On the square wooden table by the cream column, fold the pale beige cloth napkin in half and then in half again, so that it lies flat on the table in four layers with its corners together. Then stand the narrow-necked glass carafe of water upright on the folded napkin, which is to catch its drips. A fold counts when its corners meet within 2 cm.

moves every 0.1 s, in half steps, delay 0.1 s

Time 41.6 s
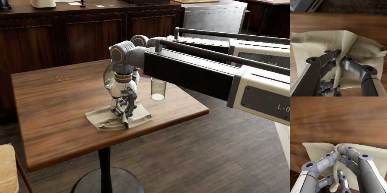C530 R479623453467592480581538544000t500492646i512505647m488505647e524567458 L486627435501600500412501452000t500510645i512497647m488496646e507565420

R513432501506500492500 L513432506503500493500
R520428505506500492500 L520428509506500492500
R527430508505500494500 L529430513508500493500
R533434515505500494500 L535432514509500491500
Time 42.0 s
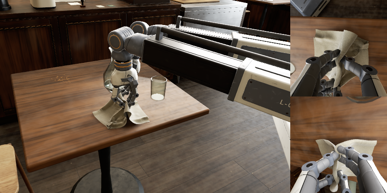C530 R482611453472595483583532545000t500492646i512505647m488505647e523556457 L489614436506600503412507452000t500510645i512497647m488496646e506555420

R540440518505500494500 L543440518507500490500
R547446522503500493500 L547446522506500492500
R554454525503500493500 L554454527505500494500
R556460526505500494500 L558462527505500494500
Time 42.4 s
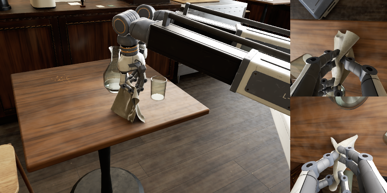C530 R489599457477596486585527546000t500492646i512505647m488505647e528545459 L497602440512599509413515453000t500510645i512497647m488496646e510545420

R551468524505500494500 L553470524504500495500
R544474520 L544474518504500495500
R535480514502498496500 L535480514
R526484510502498496500 L525484512503500497500
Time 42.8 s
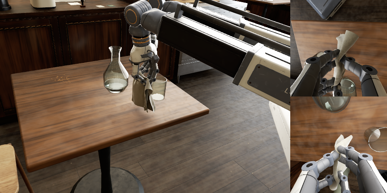C530 R500592462480597489586522546000t500492646i512505647m488505647e535539461 L507596445515598512414519453000t500510645i512497647m488496646e518540423

L513490506
R504496502
R503498499 L503498499
hold
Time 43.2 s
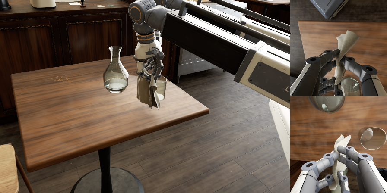C530 R503591464482598490586521547000t500492646i512505647m488505647e537537462 L511594447517598513414521453000t500510645i512497647m488496646e520539423

hold
hold
hold
hold
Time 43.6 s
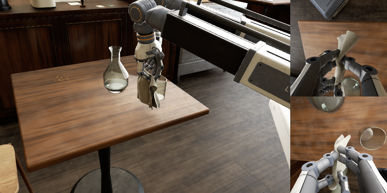C530 R503591464482598490586521547000t500492646i512505647m488505647e537537462 L511594447517598513414521453000t500510645i512497647m488496646e520539423

hold
R492510494 L492510494
R481524489 L482524487
R464538479 L464538479
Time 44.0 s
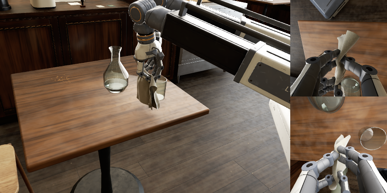C530 R503592463482598490586521547000t500492646i512505647m488505647e537538462 L510595447517598513414521453000t500510645i512497647m488496646e519539423

R452540471 L452542471
R441540466 L441540466
R437534464 L437534464
R437534464 L439534465501500503500
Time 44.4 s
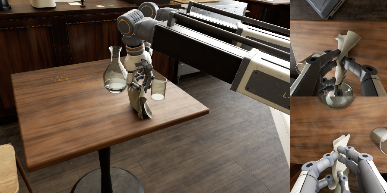C530 R493600458482598490586520547000t500492646i512505647m488505647e528545458 L501603441517598513414521453000t500510645i512497647m488496646e511546419

R439536465 L442534464500500504500
R441540466 L443538465499500506500
R443542467501502503500 L446540469501500507500
R447546467498500504500 L450546470501500507500
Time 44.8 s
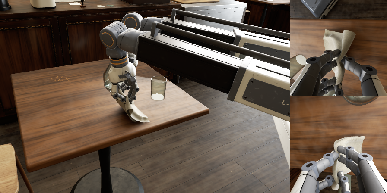C530 R480608451482598490586520547000t500492646i512505647m488505647e515551452 L488611434515598513414519453000t500510645i512497647m488496646e501553413

R450548470497500505500 L454548472498500508500
R458546476 L460544477
R467540480 L469538481500500504500
R477530487499500502500 L478528485500500504500
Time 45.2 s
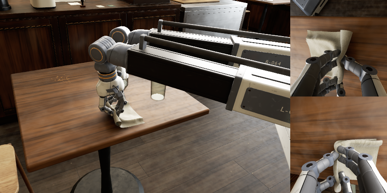C530 R469619445480597489585523547000t500492646i512505647m488505647e506560448 L478621429511599513413515453000t500510645i512497647m488496646e494561409

R485522491498500504500 L486518491
R492510494 L495508497
hold
hold
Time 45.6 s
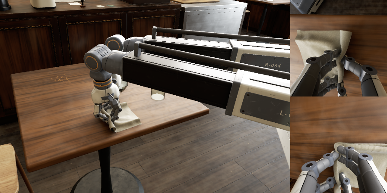C530 R465624443479597488585524547000t500492646i512505647m488505647e503565447 L474626427509599513413514453000t500510645i512497647m488496646e491565407

hold
R501496498499500502500t500510495i500492496m500492496 L499494497499500502500t500490496
R497494497497500505500t500502497i500501498m500501498 L497494497498500504500t500496498i500501498m500500499
R495494496497500507500t500487500i500516500m500516500 L494494495497498505500t500507500i500489500m500489501
R493492497497500507500t500478500i500519500m500519500 L493492497495498506500t500513501i500482500m500483501
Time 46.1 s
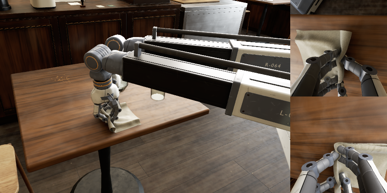C530 R465624442477597487585526547000t500492645i512505646m488505646e504565447 L474626426508599512412513453000t500510645i512497647m488496646e492565407

R491492496497500507500t500477501i500522501m500522501 L492492494495500506500t500515501i500481500m500483501
R490490493496500509500t500486500i500516500m500516500 L492492494497500507500t500509500i500488500m500489500
R491490491496500509500i500509500 L488492492497500507500t500503500i500495500
R490490493496500509500 L488490492497500507500
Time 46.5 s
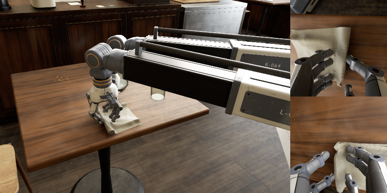C530 R462623441472595485583532546039t500470645i512526647m488526647e505565447 L472625425503600509412507453027t500523645i512479646m488480647e492564408

R488486492494500508500 L486486491497500507500
R486482491494500508500 L487482490497498507500
R488468492497500507500 L490468493
R494454495497500505500 L494456495498500504500
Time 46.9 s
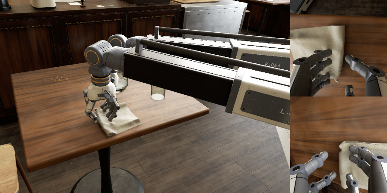C530 R460620440467592481581538544045t500468645i512530647m488531646e505564447 L468623424498600507412502452028t500523645i512478646m488478646e492562408

R501448498 L499448497
R505452503 L504450502
R504468502 L505468503
hold
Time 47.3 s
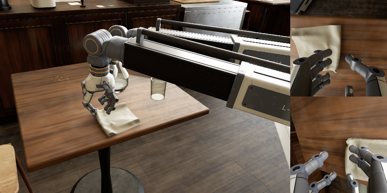C530 R459611439464591480580541544045t500468645i512530647m488531646e506557448 L468614423497600506412500452028t500523645i512478646m488478646e492554408

hold
hold
R496510498 L503498497500498500500
R493526497499500502500 L505498494500494500500
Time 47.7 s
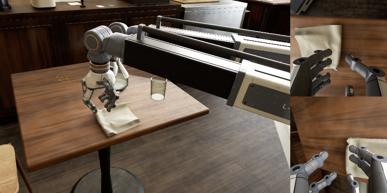C530 R459610439465591480580540544045t500468645i512530647m488531646e506556448 L468612423497600506412500452028t500523645i512478646m488478646e492553408

R488538492 L506498492500494500500
R489542490498500504500 L507496490500494500500
R488540492 L506496492500494500500
R492534494 L506496492500494500500
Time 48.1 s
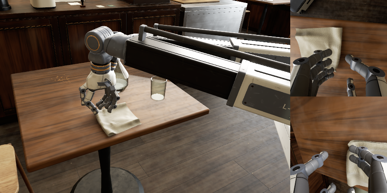C530 R456618438463591479579542544045t500468645i512530647m488531646e504562447 L469612422497600506414500448028t500523645i512478646m488478646e493553407

R495524496 L506498492500494500500
R497516497 L506498492500494500500
R499508497 L506498492500494500500
R500498500 L506496492500494500500
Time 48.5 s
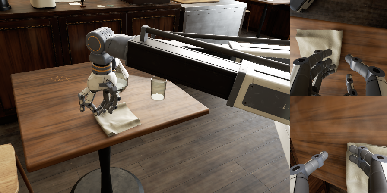C530 R455623437463591479579542544045t500468645i512530647m488531646e503568447 L470612420496600506417500445028t500523645i512478646m488478646e495553405

R505476504503500499500 L506496492500494500500
R508454510505500498500 L506496492500494500500
R512426517508502497500 L506498492500494500500
R516404523510502498500 L506498492500494500500
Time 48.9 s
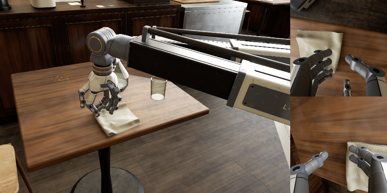C530 R456618439464591482580541545045t500468645i512530647m488531646e503564446 L471612418496600506419500441028t500523645i512478646m488478646e496553404

R517394525512500497500 L506498492500494500500
R516394527512500497500 L508496493499492502500
R518398533513502495500 L516498499500484509500
R523402541515502496500 L529498509503472517500
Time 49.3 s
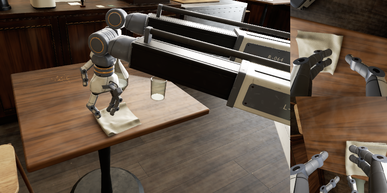C530 R458600444465593488581536547045t500468645i512530647m488531646e505546447 L472612417496600505422500438028t500523645i512478646m488478646e497553403

R528412553518502495500 L543500516506460525500
R533426566523502493500 L553502520506452529500
R539442578526502492500 L554504521507448532500
R541452583528502491500 L552504522506446534500
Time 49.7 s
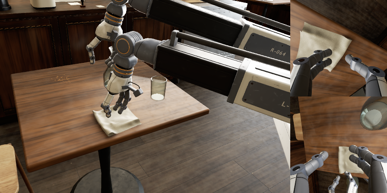C530 R465581457469595503583525550045t500468645i512530647m488531646e507530450 L480613420476597505445490417028t500523645i512478646m488478646e514555404

R542456586528502491500 L549504523506446534500
R541458583528502491500 L546506524506446534500
R539464573528502491500 L546508525507446532500
R531474561528504493500 L547510526507446532500
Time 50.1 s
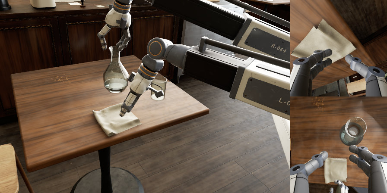C530 R473572475475594522585510553045t500468645i512530647m488531646e511523455 L489615425453588495484486402028t500523645i512478646m488478646e535560411

R523488546520502494500 L550512530506446534500
R516498532512502497500 L551516532506446534500
R510500516 L545516532507448532500
R505498504503500499500 L538516527507454528500
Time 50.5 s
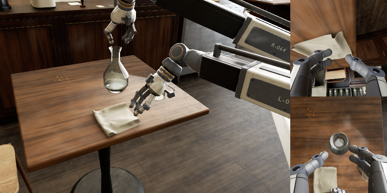C530 R477570484479592534586500552045t500468645i512530647m488531646e514522457 L499617431439576478524491403028t500523645i512478646m488478646e551569423

L530514521505462522500
L523510517503472517500
L513504510502484510500
hold
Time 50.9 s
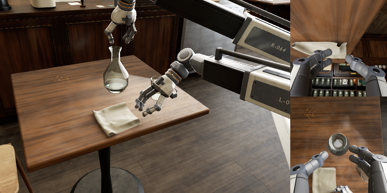C530 R478570484479591535585500552045t500468645i512530647m488531646e514522457 L504620435435567465547499412028t500523645i512478646m488478646e558576435

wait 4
L501498498
hold
hold
L496496505505504489500t500509500i500491500m500492500
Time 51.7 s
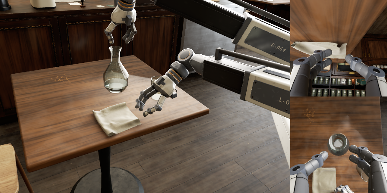C530 R478570484479591535585500552045t500468645i512530647m488531646e514522457 L504620435435567464548500412028t500523645i512478646m488478646e558577436

L490496511510506478500t500517500i500483500m500483500
L486496516515508472500t500517500i500483500m500483500
L483498518517510468500
L482496520517512468500
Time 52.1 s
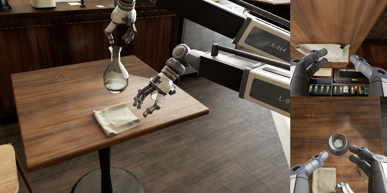C530 R478570484479591535585500552045t500468645i512530647m488531646e514522457 L503621437443577471545499411054t500536646i512465647m488465647e553572435

L484496521517512468500
L484496519517512468500
L484498519518510466500
L483498518518510466500
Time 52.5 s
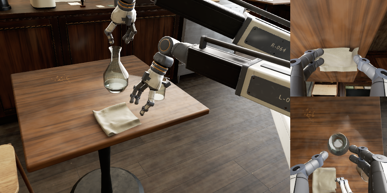C530 R478570484479591535585500552045t500468645i512530647m488531646e514522457 L499621442460590485537501407064t500541646i512460647m488460646e540565433

L483496518517512468500
L483498518517512468500
L484498519515510467500
L485498517513508471500
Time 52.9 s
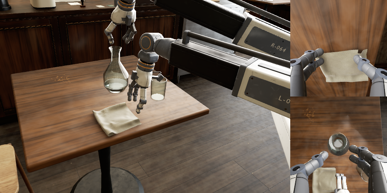C530 R478570484479591535585500552045t500468645i512530647m488531646e514522457 L496621447482598498530504405064t500541646i512460646m488460646e526561430

L490496513512508479500
L495496506508504488500
hold
hold
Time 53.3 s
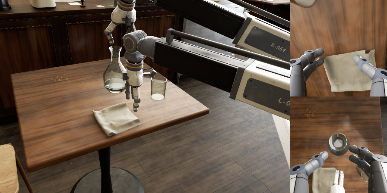C530 R478570484479591535585500552045t500468645i512530647m488531646e514522457 L494621450498600507527507404064t500541646i512460646m488460646e515561430

hold
L502506501
L500518500
L501526498
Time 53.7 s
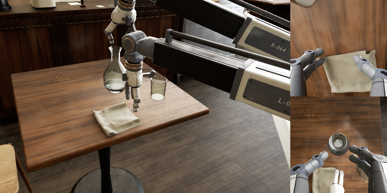C530 R478570484479591535585500552045t500468645i512530647m488531646e514522457 L494622450498600507527507404064t500541646i512460647m488460646e514561430

L501526498
L501522498
L501514498
L501508498
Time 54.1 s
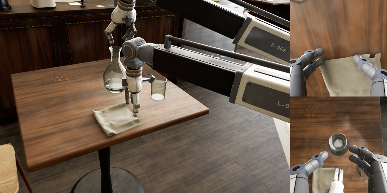C530 R478570484479591535585500552045t500468645i512530647m488531646e514522457 L494628450498600507527507404064t500541646i512460646m488460646e514566430

L503506499
L502504501
L502502501
hold
L503500499
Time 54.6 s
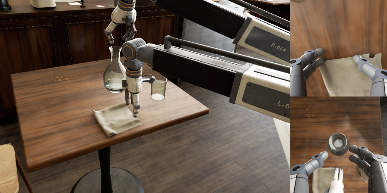C530 R478570484479591535585500552045t500468645i512530647m488531646e514522457 L494628450498600506527506404064t500541645i512460646m488460646e514566430

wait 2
L501500498t500501500
L497500497
L495500496t500501501
L495500496
L494500495
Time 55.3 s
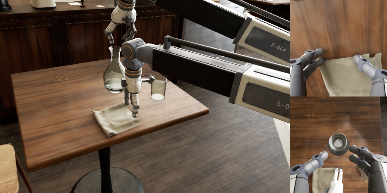C530 R478570484479591535585500552045t500468645i512530647m488531646e514522457 L493628449498600506527506404064t500541645i512460646m488460646e514566430

L494500495
L494500495t500501500
L494500493
hold
